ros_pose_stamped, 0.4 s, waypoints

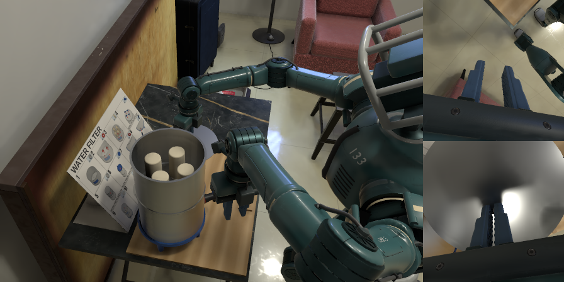R 574 -254 937, 1 0 -100, -33 -94 0, 5. L 361 162 1134, 1 2 -100, -87 -49 -2, 26. Base. Camera 333 682 1836, 12 -72 -69, -98 -20 3
right_pose: {position: {x: 0.5736, y: -0.2538, z: 0.9373}, orientation: {x: -0.986, y: 0.168, z: -0.005, w: 0.001}}
right_gripper: {position: 0.0050}
left_pose: {position: {x: 0.3608, y: 0.1617, z: 1.1335}, orientation: {x: -0.864, y: 0.503, z: 0.001, w: 0.012}}
left_gripper: {position: 0.0257}
base: {forward: 0.0000, left: 0.0000, turn_left: 0.000}

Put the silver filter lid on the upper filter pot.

right_pose: {position: {x: 0.5734, y: -0.2594, z: 1.0838}, orientation: {x: -0.986, y: 0.168, z: -0.004, w: 0.000}}
right_gripper: {position: 0.0001}
left_pose: {position: {x: 0.3607, y: 0.1618, z: 1.1338}, orientation: {x: -0.864, y: 0.503, z: 0.000, w: 0.013}}
base: {forward: 0.0000, left: -0.0001, turn_left: 0.000}
